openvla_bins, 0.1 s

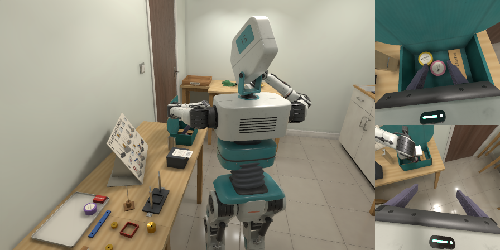R 349 -160 1571, -44 60 66, 62 -34 71, 128. L -20 46 1691, -55 69 47, 23 -41 88, 63. Base. Camera 810, -1 -91 -42

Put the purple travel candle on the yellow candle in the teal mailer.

128 128 128 128 128 128 255 126 112 118 128 130 124 124 128 128 128
